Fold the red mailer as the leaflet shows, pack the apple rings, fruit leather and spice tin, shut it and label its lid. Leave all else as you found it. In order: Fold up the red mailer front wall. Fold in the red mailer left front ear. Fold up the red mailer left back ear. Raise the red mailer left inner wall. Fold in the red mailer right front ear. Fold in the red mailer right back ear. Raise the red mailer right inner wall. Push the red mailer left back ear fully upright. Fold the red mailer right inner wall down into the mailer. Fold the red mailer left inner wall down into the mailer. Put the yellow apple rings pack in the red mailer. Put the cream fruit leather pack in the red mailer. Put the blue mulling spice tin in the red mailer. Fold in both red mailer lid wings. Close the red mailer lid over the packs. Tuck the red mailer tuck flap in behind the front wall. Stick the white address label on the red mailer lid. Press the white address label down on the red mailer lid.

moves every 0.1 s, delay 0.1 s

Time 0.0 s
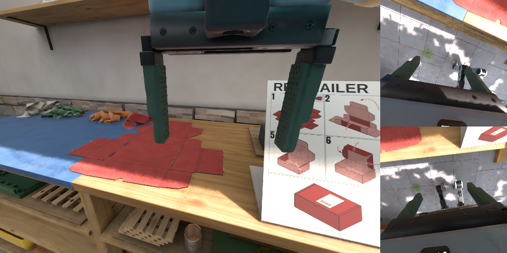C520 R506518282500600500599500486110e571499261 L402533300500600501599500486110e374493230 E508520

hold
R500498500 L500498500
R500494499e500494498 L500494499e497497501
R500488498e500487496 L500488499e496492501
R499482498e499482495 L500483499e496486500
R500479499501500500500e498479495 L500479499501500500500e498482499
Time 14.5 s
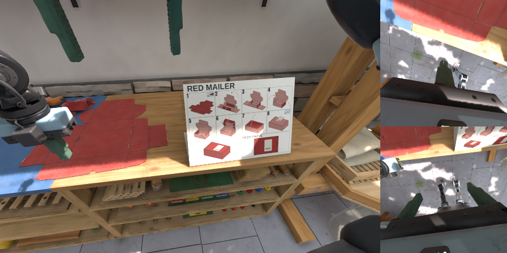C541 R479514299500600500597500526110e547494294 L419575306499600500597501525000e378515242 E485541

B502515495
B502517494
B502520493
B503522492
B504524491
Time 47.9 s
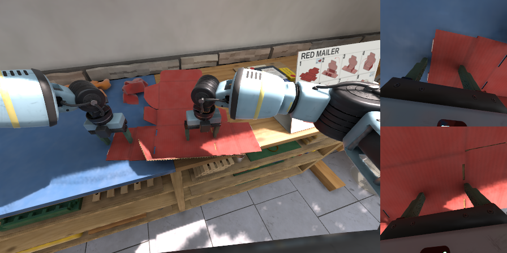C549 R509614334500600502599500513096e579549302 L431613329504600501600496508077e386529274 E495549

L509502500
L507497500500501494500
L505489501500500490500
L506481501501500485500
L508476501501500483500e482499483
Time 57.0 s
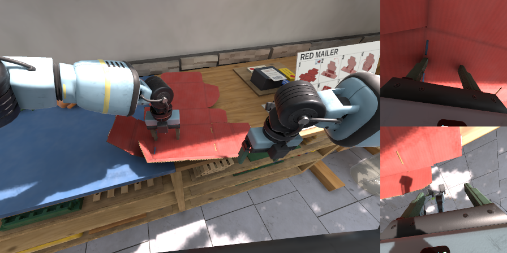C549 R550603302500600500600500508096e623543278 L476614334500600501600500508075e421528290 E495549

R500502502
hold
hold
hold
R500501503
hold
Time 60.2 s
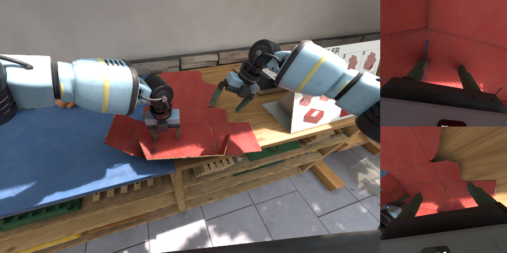C549 R532596361458591497590542508110e594549298 L476613334500600501600500508075e421527290 E495549

R489529512500500506500
R486524506500501504500
R485508502
R485492499
R483481494500500499500 L500514499
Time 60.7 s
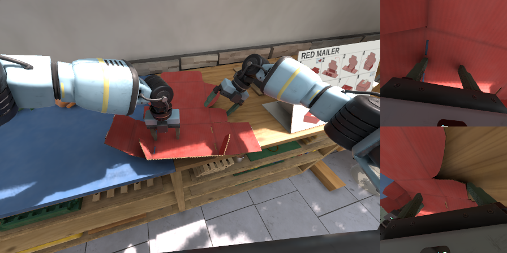C549 R526605365451587497587549506110e589554299 L476613334500600501600500509075e421527290 E495549

R478480489500499498500
R476485486500499494500
R476491486500500490500
R475496489501500487500
R474499492501500486500
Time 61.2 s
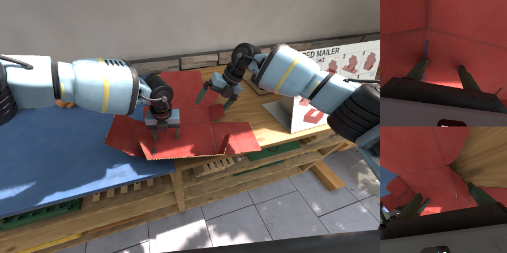C549 R516596359462593497592538507110e584547301 L476613334500600501600500509075e421527290 E495549

R472502496500500491500
R472503500
R477506502
R484507503
R492505503
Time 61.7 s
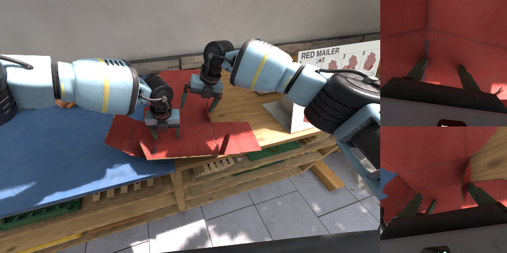C549 R503597357473596498596527508110e571545303 L476613334500600501600500509075e421527290 E495549

R497503502
hold
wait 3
R500502501
hold
hold
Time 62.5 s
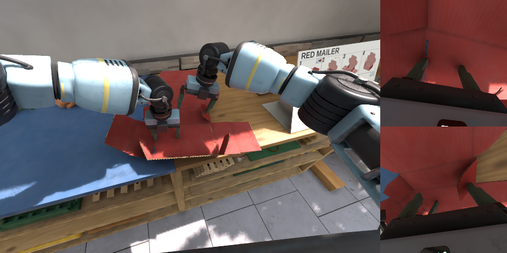C549 R501598357472596498596528508110e570546303 L476613334500600501600500509075e421527290 E495549

hold
R518493492500500498466
R536485483500500497500e542486494
R546480480500500497500
R546482479500500496500
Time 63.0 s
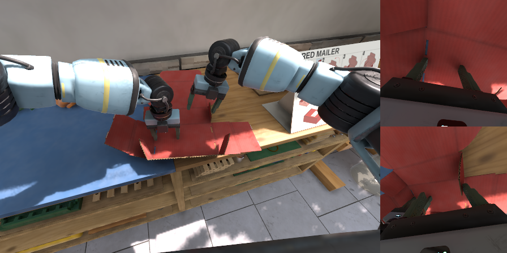C549 R513593351476597499597524508076e584542301 L476613334500600501600500509075e421528290 E495549

R547490480500500494500
R550497482500500492500
R552506484499500490500
R552512486500500490500
R550518488500500491500
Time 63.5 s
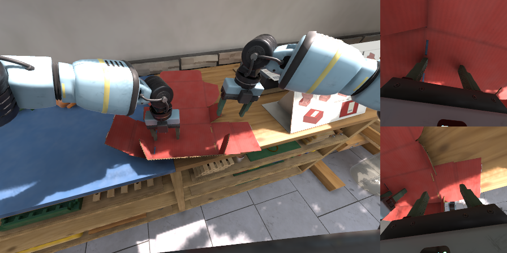C549 R540592341490600500599510508076e605539292 L476613334500600501600500509075e421528290 E495549

R546524488500500492500e528503482
R534532492499500497500
R521538496499500501500
R510539498
R504534500500500501500
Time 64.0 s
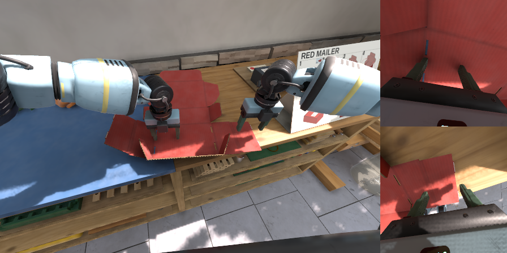C549 R555608337495600500600505508076e615545285 L476613334500600501600500509075e421527290 E495549

R501524502
R500515502
R500508501
hold
hold
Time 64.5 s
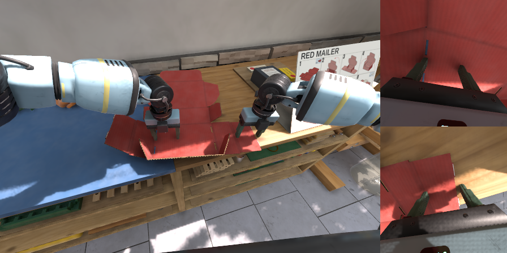C549 R556614337495600500600505508076e615548286 L476613335500600501600500509075e422528290 E495549

R495506501
R491506502
R490506502
R490504502500499503500
R492500502499499506500
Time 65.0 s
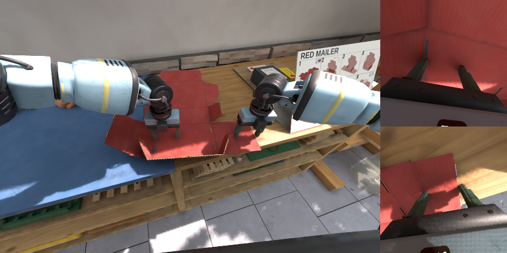C549 R554614337496600500600504508077e613548287 L475613335500600501600500509075e421528290 E495549

R493493502499499510500
R494483502499500515500
R492476502500500518500
R489474501499499519500e514496488
R485474501499499519500
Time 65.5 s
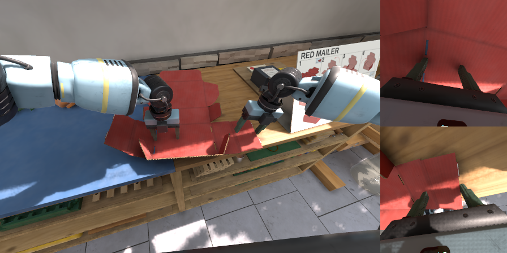C549 R552604337471596497595529508078e619547282 L475613334500600501600500509075e421527290 E495549

R482475501499499517500
R481479501499499514500
R491487501500499511500
R505497503500500509500
R517510504500500508500
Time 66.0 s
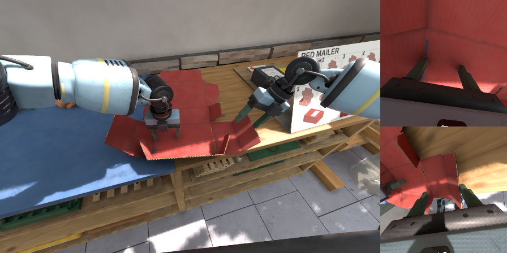C549 R550596337455589497589546508076e623547278 L476613334500600501600500509075e422527290 E495549

R520521503 L500514499499501501500
R516529502500500503500
R509530502
R501523502
R494511502
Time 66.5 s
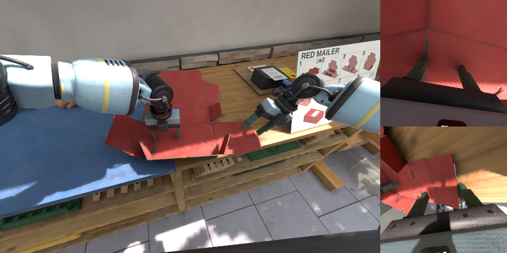C549 R556609337450586497586550508076e625553275 L476613334500600501600500509075e421527290 E495549

R490500501
R486494500
R483484500e496490506
R477475500
R472475499499499503500
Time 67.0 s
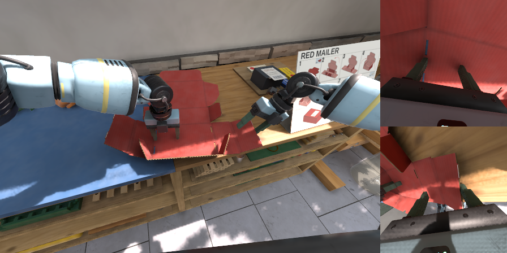C549 R549602337451587497587550508076e623550278 L475613334500600501600500509075e421528290 E495549

R475480500499500504500
R483489500
hold
R498501501
hold
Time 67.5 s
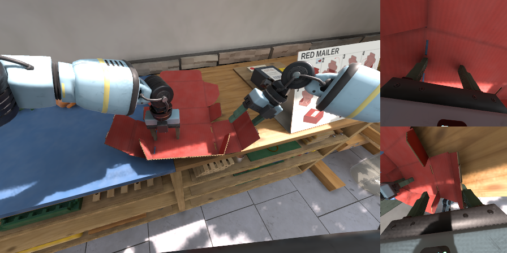C549 R542597336448585496585552507076e621549280 L476613334500600501600500509075e421528290 E495549

R500501502500500501460
R504504502500499500460
R511508503500499498460
R515510503499500496460
R515510504500500496460
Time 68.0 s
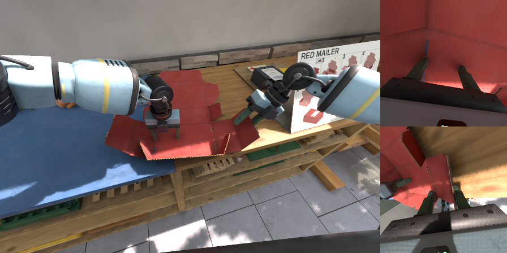C549 R546599337450586496586550508030e622549279 L476613334500600501600500509075e421528290 E495549

R511508503500500497470
hold
hold
hold
R495487501500500497500
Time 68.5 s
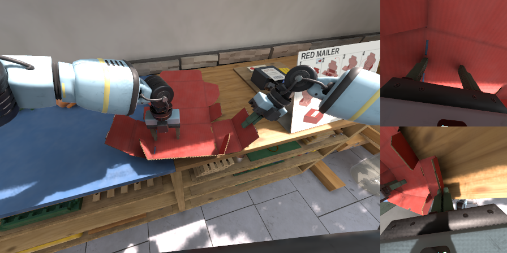C549 R549601337451587496587549508002e623550278 L476613334500600501600500509075e422528290 E495549

R488473501500500494500
R479468500501500490500
R475472500501499487500e477477521
R473478500501499485500e470475524
R473484499501499483500
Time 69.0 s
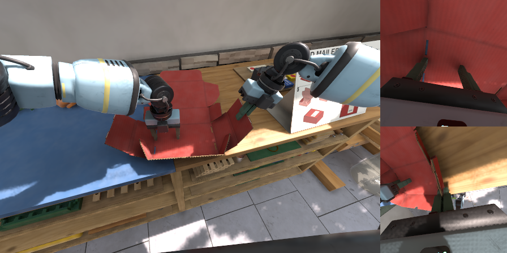C549 R538588336470595497595530508002e613540287 L476613334500600501600500509075e422528290 E495549

R473488499501500482500
R473491499501500483500
R475492499501499487500
R478495500501499490500
R486500500
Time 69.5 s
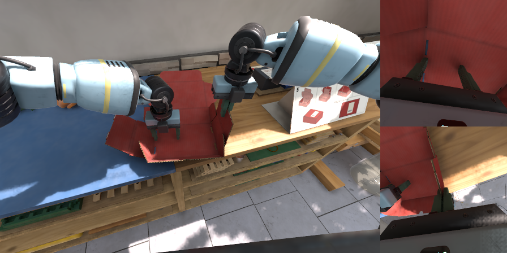C549 R525584335498600500600502508002e593532298 L476613334501600501600499509075e422528290 E495549

R494505501500500499500
hold
hold
R500508501 L499505499
R500512501 L499495499
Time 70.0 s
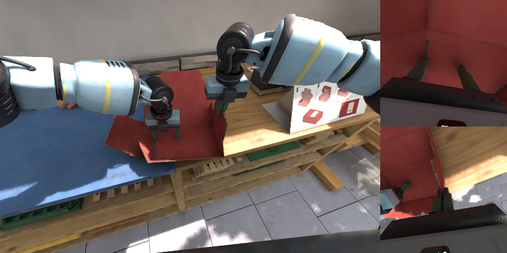C549 R523584335500600500600500508002e591532298 L476613334500600501600500509075e422528290 E495549

R500514501 L499477499
R500516501 L498460502500499500500
L496460506500492500500
L492470508499484501500
L490479511499476501500
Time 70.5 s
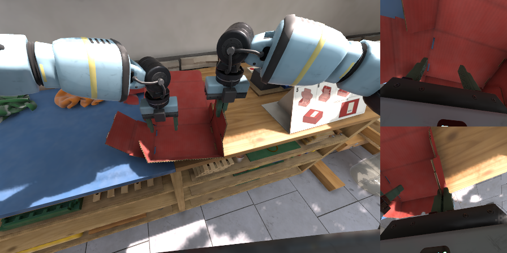C549 R523584335499600500600501508002e591532298 L473596336499600500597501524076e419520288 E495549

L488485514500471500500e499490496
Re503506500 L487487515500469500500e499491496
L486487515500468500500e501492498
L487487515500468500500
L487490515500468501500
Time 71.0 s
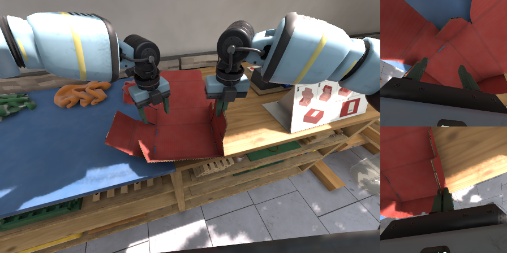C549 R523584335499600500600501508002e591531298 L466588343500600500567500574076e419515286 E495549

L487491515500468501500
L486493515500468500500
L486499516500469500500
L486506517500469500500
L486516517500468500500e501515505
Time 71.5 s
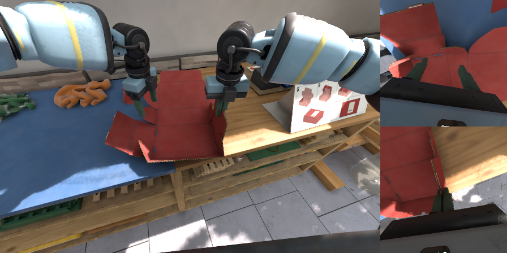C549 R523584335499600500600501508002e591531298 L460586350500600499520501598076e420516287 E495549

L486520516500470501500e501518505
L491516510500481501500e501513504
L497506505e501503501
hold
hold
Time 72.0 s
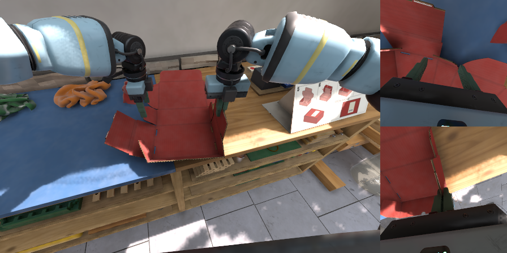C549 R523583335499600500600501508002e591531298 L455591354500600500491500600076e421520288 E495549

L501504501500501500534
L500508501
L500517501
L500523500
L501518496
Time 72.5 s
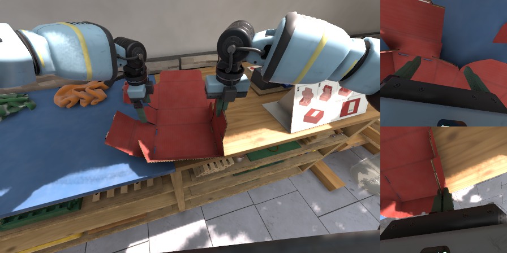C549 R523583335499600500600501508002e591531298 L456597353500600500492500600110e421523289 E495549

L501506490
L500493484497501499500e485496496
L500485480494504499500
L503484477490507500500
L506485474487510500500
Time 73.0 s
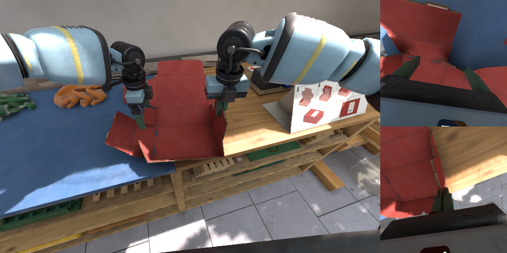C549 R523584335499600500600501508002e592531298 L456594344500600493497507600110e415521287 E495549

L508491472487511500500
L508497471490510501500
L506505471494507501500
L504510474496504500500
L502509484
